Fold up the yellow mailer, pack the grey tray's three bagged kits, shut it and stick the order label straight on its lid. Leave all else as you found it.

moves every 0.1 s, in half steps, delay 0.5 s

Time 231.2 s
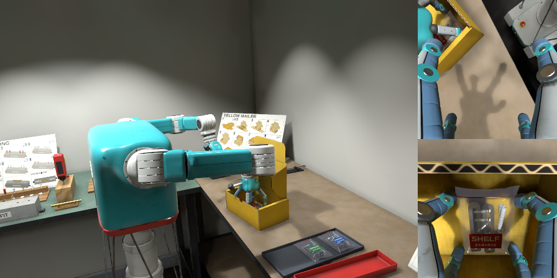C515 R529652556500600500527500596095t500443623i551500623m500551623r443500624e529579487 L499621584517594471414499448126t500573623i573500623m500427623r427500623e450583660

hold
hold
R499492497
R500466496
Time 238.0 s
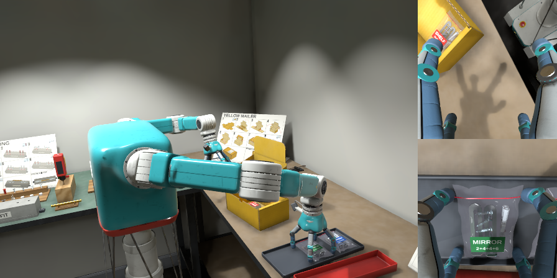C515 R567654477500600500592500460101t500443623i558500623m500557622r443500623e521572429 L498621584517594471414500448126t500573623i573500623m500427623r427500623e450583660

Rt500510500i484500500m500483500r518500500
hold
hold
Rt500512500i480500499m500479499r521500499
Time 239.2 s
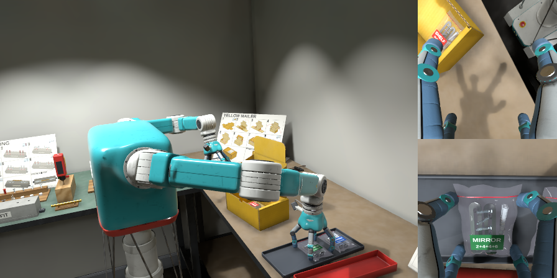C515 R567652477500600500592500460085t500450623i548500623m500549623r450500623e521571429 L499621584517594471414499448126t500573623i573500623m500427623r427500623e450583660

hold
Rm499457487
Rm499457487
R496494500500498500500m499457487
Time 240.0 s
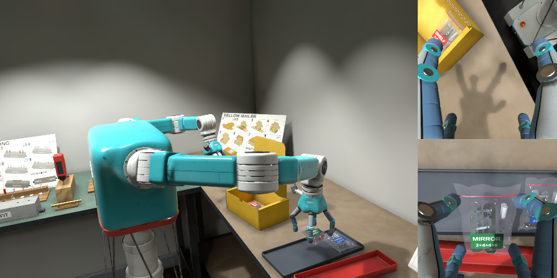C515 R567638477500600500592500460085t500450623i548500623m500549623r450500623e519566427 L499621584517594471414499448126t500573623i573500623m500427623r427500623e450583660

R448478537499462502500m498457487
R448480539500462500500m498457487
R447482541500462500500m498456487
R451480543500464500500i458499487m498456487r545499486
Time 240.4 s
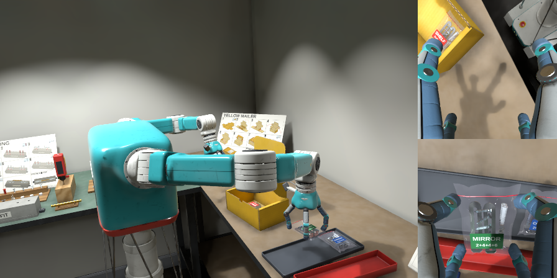C515 R560634480501600501597499477085t500450623i548500623m500549623r450500623e517563424 L499621584517594471414499448126t500573623i573500623m500427623r427500623e450583660

R452482545500462500500i458499487m497457487r545499486
R453484546499462502500i458499487m497457487r545499486
R453484546499462502500i458499487m497457487r545499486
R455484549500464500500i458499487m497457487r545499486
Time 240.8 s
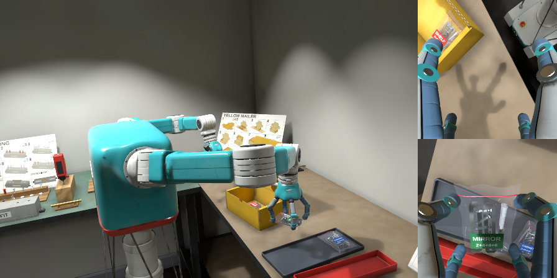C515 R549630489501600500600499506085t500450623i548500623m500549623r450500623e518561426 L499621584517594471414499448126t500573623i573500623m500427623r427500623e450583660

R456486549500464500500i458499487m497457487r545499486e518492535
R458488552500462500500i458499487m497457487r545499486
R459488553500462500500i458499487m497457487r545499486
R463490554500462500500i458499487m497456487r545499486
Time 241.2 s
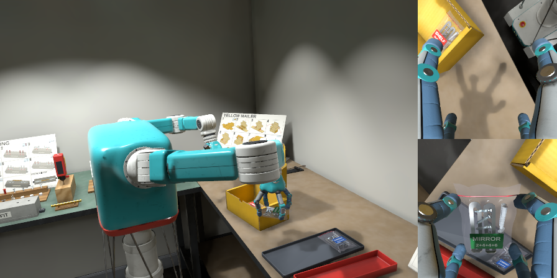C515 R539627499500600500594500534085t500450623i548500623m500549623r450500623e521560431 L499621584517594471414499448126t500573623i573500623m500427623r427500623e450583660

R466490557500462500500i458499487m497456487r545499486
R471492562502464501500i458499487m496457487r545499486
R477496562502464501500i458499487m496457487r545499486
R486500561500462500500i458499487m496457487r545499486
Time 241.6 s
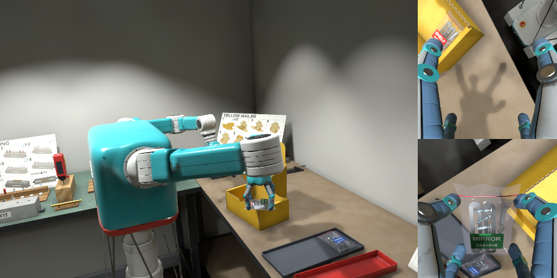C515 R530625510500600500581500559085t500450623i548500623m500549623r450500623e525559440 L499621584517594471414499448126t500573623i573500623m500427623r427500623e450583660

R501504561500462500500i458499487m496457487r545499486
R515506560500462500500i458499487m496457487r545499486
R527508552500464500500i458499487m496457487r545499486
R533510541500466500500i458499487m496457487r545499486
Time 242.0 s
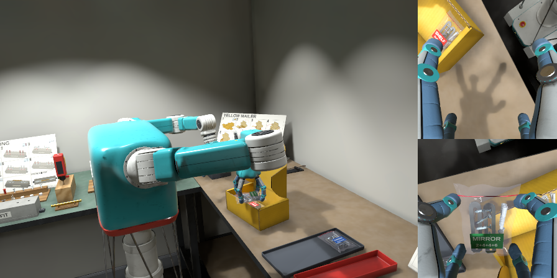C515 R524624524500600500561500579085t500450623i548500623m500549623r450500623e529561452 L499621584517594471414499448126t500573623i573500623m500427623r427500623e450583660

R523506522500478500500i458499487m496457487r545499486
Ri458499487m496457487r545499486
Ri458499487m496457487r545499486
R498496499i458499487m496457487r545499486
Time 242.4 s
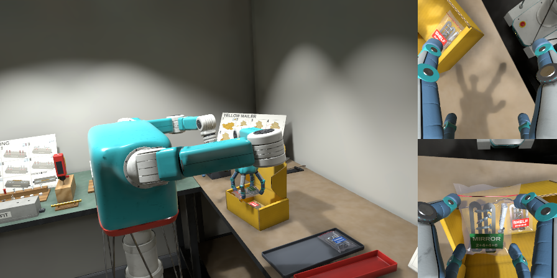C515 R526626536500600500537500593085t500450623i548500623m500549623r450500623e531563465 L499621584517594471414499448126t500573623i573500623m500427623r427500623e450583660

R504500501501500498500i458499487m496457486r545499486
R525516503i458499487m496457486r545499486e500504504
R543534505i459499488m495457487r545499486
R539554500i459499488m495457487r545499486
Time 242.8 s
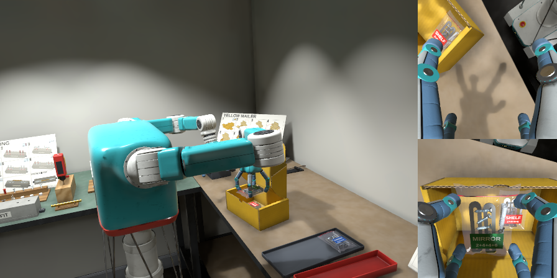C515 R530627539500600500528500596085t500450623i548500623m500549623r450500623e531565468 L499621584517594471414499448126t500573623i573500623m500427623r427500623e450583660

R524570494i459499488m495457487r545499486
R513572490i459499488m495457487r545499486
R504568491i459499488m495457487r545499486
R500558494i459499488m495457487r545499486
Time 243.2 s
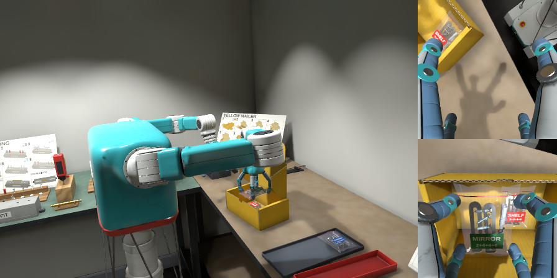C515 R535631540500600500528500596085t500450623i548500623m500549623r450500623e531566469 L499621584517594471414500448126t500573623i573500623m500427623r427500623e450583660

R499540497i459499488m495457487r545499486
R498520499i459499488m495457487r545499486
Ri459499488m495457487r545499486
Ri459499488m495457487r545499486
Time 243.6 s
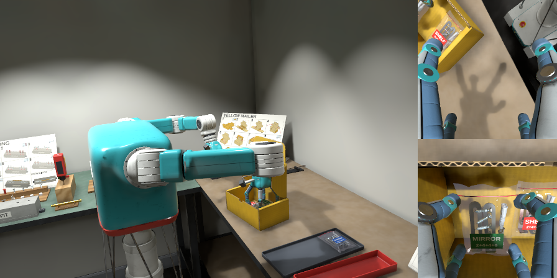C515 R539646538500600500527500596085t500450623i548500623m500549623r450500623e532575469 L499621584517594471414499448126t500573623i573500623m500427623r427500623e450583660

Ri459499488m495457487r545499486
Rt500522498i468499493m497466493r535499492
Rt500508500i489500499m498488499r513500499
Rt500499500i501500500m500501500r499500500
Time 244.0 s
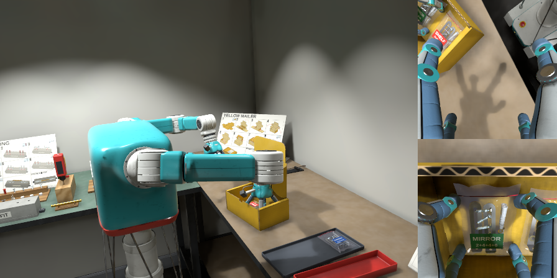C515 R539652538500600500527500596085t500450623i548500623m500549623r450500623e531579469 L499621584517594471414499448126t500573623i573500623m500427623r427500623e450583660

Rt500498500i502500500m500502500r498500500
Rt500497500i503500500m500503500r497500500
Rt500496500i504500500m500504500r496500500
Rt500488500i513500500m500512500r488500500
Rt500491500i511500500m500510500r491500500
hold
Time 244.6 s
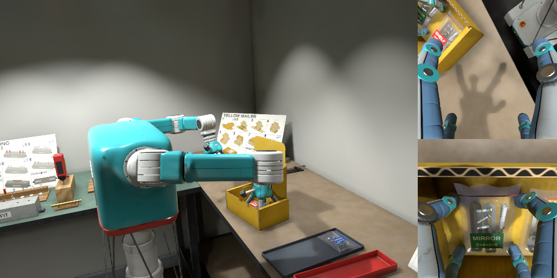C515 R539652538500600500527500596089t500448623i550500623m500550623r449500623e531579469 L499621584517594471414499448126t500573623i573500623m500427623r427500623e450583660

hold
hold
hold
hold
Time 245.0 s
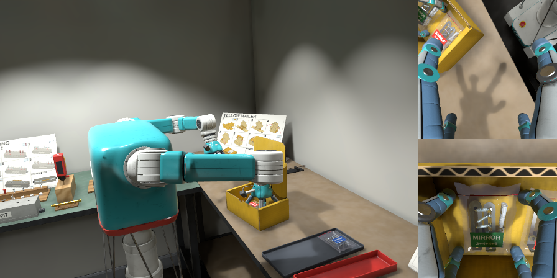C515 R539652538500600500527500596108t500438624i560500624m500560623r439500624e531579469 L499621584517594471414499448126t500573623i573500623m500427623r427500623e450583660

hold
R498492499
R497466501
R496434505e502460501
R494410510e501444503
R488398514
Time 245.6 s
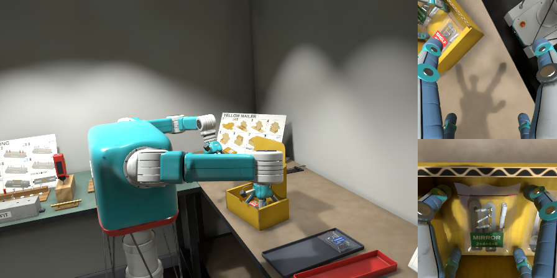C515 R539652538500600500527500596111t500437623i562500624m500562623r438500623e531579469 L499621584517594471414499448126t500573623i573500623m500427623r427500623e450583660

R474398507
R457410494499502502500
R446436478500514500500
R443460464500528500500
